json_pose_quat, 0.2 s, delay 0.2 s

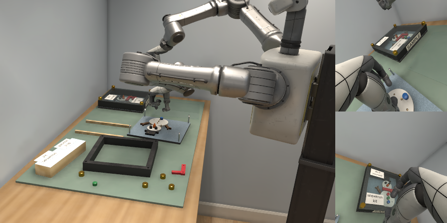R 699 -186 210, 0 0 -100, 99 -10 0, 14, tips 16 30 122, 18 72 124, 6 47 80, -11 44 71. L 584 -80 78, -1 -11 -99, -99 10 0, 14, tips 16 -30 122, 18 -72 124, 7 -47 80, -11 -44 71. Base. Camera -131 1250 635, 42 -84 -35, -88 -47 6
{"right": {"position": [0.699, -0.186, 0.210], "rotation": [0.003, -0.742, -0.670, 0.000], "gripper": 0.014, "thumb": [0.016, 0.030, 0.122], "index": [0.018, 0.072, 0.124], "middle": [0.006, 0.047, 0.080], "ring": [-0.011, 0.044, 0.071]}, "left": {"position": [0.584, -0.080, 0.078], "rotation": [0.043, 0.670, -0.740, 0.038], "gripper": 0.014, "thumb": [0.016, -0.030, 0.122], "index": [0.018, -0.072, 0.124], "middle": [0.007, -0.047, 0.080], "ring": [-0.011, -0.044, 0.071]}, "base": [0.000, 0.000, 0.000]}

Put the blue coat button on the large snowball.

{"right": {"position": [0.699, -0.187, 0.210], "gripper": 0.013, "thumb": [0.017, 0.031, 0.122], "middle": [0.006, 0.047, 0.079], "ring": [-0.011, 0.044, 0.070]}, "left": {"position": [0.577, -0.086, 0.060], "rotation": [0.041, 0.725, -0.686, 0.041], "gripper": 0.013, "thumb": [0.016, -0.029, 0.122]}}
